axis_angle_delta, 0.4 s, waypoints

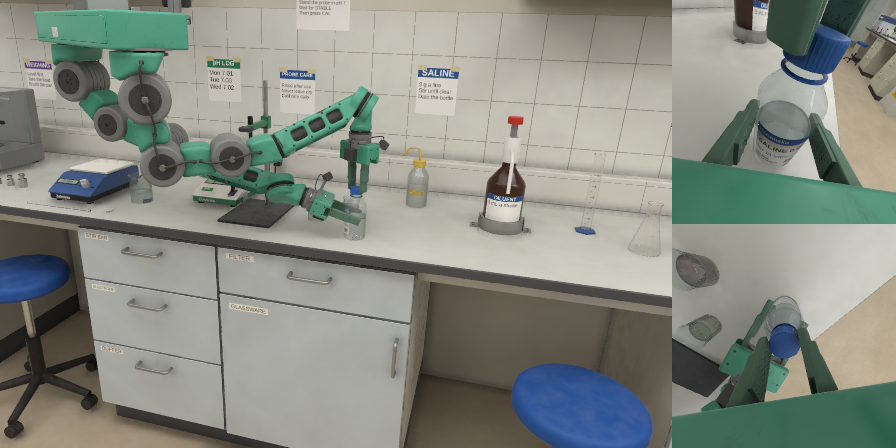R 503 -452 144, 0 1 -100, 2 -100 -1, 35. L 508 -459 64, 65 -69 -32, -73 -69 0, 62. Base. Camera -498 -1484 563, 63 70 -34, 75 -66 3

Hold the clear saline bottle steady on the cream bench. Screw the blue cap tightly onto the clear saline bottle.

right position: -0.2 -0.2 -0.4; rotation: -0.01 0.01 -1.00 34.6; gripper: 0.0
left position: -0.1 0.1 -0.1; rotation: 0.08 0.00 -1.00 0.8; gripper: 5.4
